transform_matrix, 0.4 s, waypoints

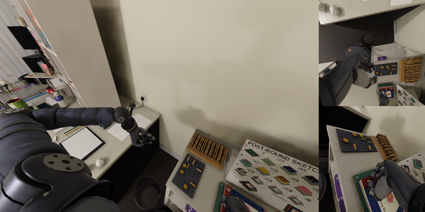R 358 -217 60, 1 0 -100, 83 55 0, 5, tips 17 32 106, 19 60 108, 7 45 64, -10 42 57, -22 41 52. L 388 235 305, 33 -81 -49, 19 -45 87, 17, tips 15 -31 125, 24 -62 126, 6 -63 125, -10 -40 66, -21 -39 60. Base. Camera 125 41 809, 67 37 -64, 48 -88 0
right matrix: -0.554 0.832 0.006 0.358 0.832 0.554 0.000 -0.217 -0.003 0.005 -1.000 0.060; gripper: 0.005; thumb: 0.017 0.032 0.106; index: 0.019 0.060 0.108; middle: 0.007 0.045 0.064; ring: -0.010 0.042 0.057; little: -0.022 0.041 0.052
left matrix: 0.925 0.186 0.332 0.388 0.381 -0.451 -0.807 0.235 0.000 0.873 -0.488 0.305; gripper: 0.017; thumb: 0.015 -0.031 0.125; index: 0.024 -0.062 0.126; middle: 0.006 -0.063 0.125; ring: -0.010 -0.040 0.066; little: -0.021 -0.039 0.060
base: 0.000 0.000 0.000

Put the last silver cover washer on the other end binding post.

right matrix: -0.553 0.833 0.005 0.358 0.833 0.553 -0.001 -0.218 -0.003 0.004 -1.000 0.046; gripper: 0.000; thumb: 0.018 0.034 0.105; index: 0.019 0.056 0.106; middle: 0.007 0.044 0.065; ring: -0.011 0.042 0.057; little: -0.021 0.041 0.052
left gripper: 0.016; thumb: 0.016 -0.032 0.124
